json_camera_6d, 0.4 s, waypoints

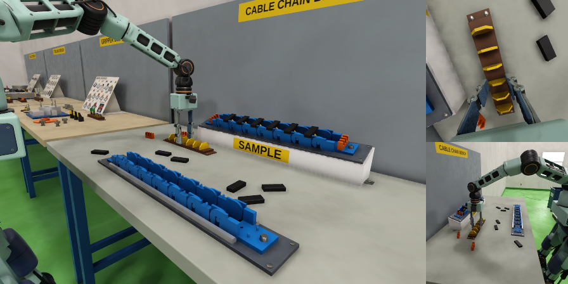R -120 -18 1007, -2 96 26, -70 18 -69, 45. Base. Camera 282, 2 -96 -26
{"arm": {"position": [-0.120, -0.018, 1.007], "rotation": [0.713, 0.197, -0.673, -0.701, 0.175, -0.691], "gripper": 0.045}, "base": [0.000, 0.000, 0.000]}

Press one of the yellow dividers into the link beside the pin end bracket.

{"arm": {"position": [-0.120, -0.021, 1.006], "rotation": [0.713, 0.197, -0.673, -0.701, 0.175, -0.691], "gripper": 0.035}, "base": [0.000, 0.000, 0.000]}
